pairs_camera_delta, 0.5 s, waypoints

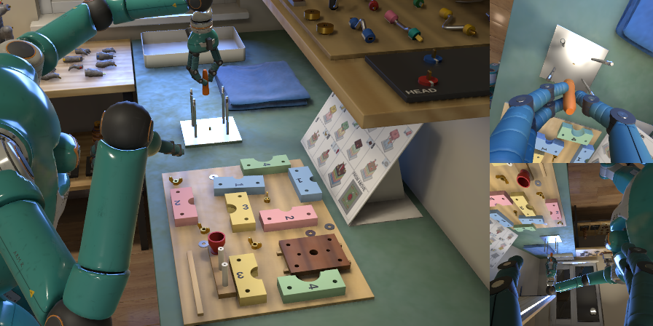R -193 -15 1077, -11 16 98, -99 9 -13, 126, tips 0 -75 146, 12 74 147, -12 74 147. L -110 -242 1714, 4 81 58, 85 -33 41, 6, tips 0 11 145, 12 -12 147, -12 -11 146. Base. Camera 877, 0 -86 -52

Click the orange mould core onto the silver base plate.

R: position x=+0 y=+0 z=+0 thumb thumb_x=+0 thumb_y=+0 thumb_z=+0 index index_x=+0 index_y=+0 index_z=+0 middle middle_x=+0 middle_y=+0 middle_z=+0 | L: position x=+3 y=-15 z=+26 rotation rx=-0.2 ry=-6.4 rz=-1.0 grip=-6 thumb thumb_x=+0 thumb_y=-12 thumb_z=-5 index index_x=+0 index_y=+12 index_z=-5 middle middle_x=+0 middle_y=+8 middle_z=-3 | base forward=+0 left=+1 turn_left=+0.0
